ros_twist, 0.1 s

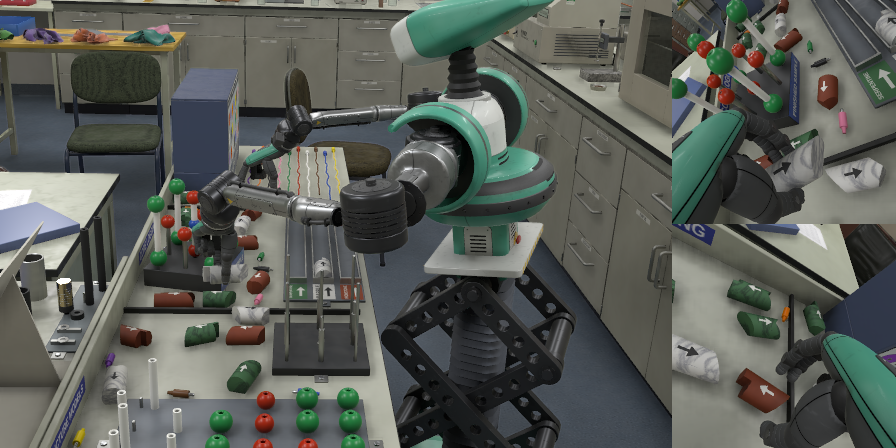R 611 -221 870, -1 1 -100, 100 9 -1, 51, tips 15 14 124, 24 80 125, 6 80 126, -10 40 66, -21 39 59. L 413 321 905, 0 1 -100, -58 81 1, 31, tips 15 -23 124, 24 -70 126, 7 -70 125, -10 -43 56, -22 -42 51. Base. Camera -302 1600 1562, 33 -87 -36, -93 -37 3

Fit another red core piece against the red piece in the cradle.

right_twist: {linear: {x: 0.011, y: 0.011, z: -0.006}, angular: {x: 0.00, y: 0.00, z: 0.00}}
right_gripper: {position: 0.051}
right_thumb: {thumb_x: 0.000, thumb_y: 0.000, thumb_z: 0.000}
right_index: {index_x: 0.000, index_y: 0.000, index_z: 0.000}
right_middle: {middle_x: 0.000, middle_y: 0.000, middle_z: 0.000}
right_ring: {ring_x: 0.000, ring_y: 0.000, ring_z: 0.000}
right_little: {little_x: 0.000, little_y: 0.000, little_z: 0.000}
left_twist: {linear: {x: -0.011, y: -0.168, z: -0.006}, angular: {x: 0.04, y: -0.06, z: 0.59}}
left_gripper: {position: 0.017}
left_thumb: {thumb_x: 0.000, thumb_y: 0.030, thumb_z: 0.011}
left_index: {index_x: 0.000, index_y: -0.010, index_z: 0.011}
left_middle: {middle_x: 0.000, middle_y: -0.010, middle_z: 0.010}
left_ring: {ring_x: 0.000, ring_y: 0.000, ring_z: 0.000}
left_little: {little_x: 0.000, little_y: 0.000, little_z: 0.000}
cmd_vel: {linear: {x: 0.000, y: 0.000}, angular: {z: 0.00}}
